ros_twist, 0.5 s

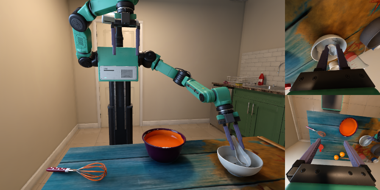R 448 44 468, 0 0 -100, 0 100 0, 80. L 550 497 85, 46 10 -88, 37 88 29, 24. Camera 1053 35 398, -98 12 -17, 13 99 0

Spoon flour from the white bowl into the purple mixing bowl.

right_twist: {linear: {x: 0.000, y: 0.000, z: 0.000}, angular: {x: 0.00, y: 0.00, z: 0.00}}
right_gripper: {position: 0.080}
left_twist: {linear: {x: -0.001, y: 0.011, z: 0.056}, angular: {x: 0.58, y: 0.35, z: -0.21}}
left_gripper: {position: 0.015}
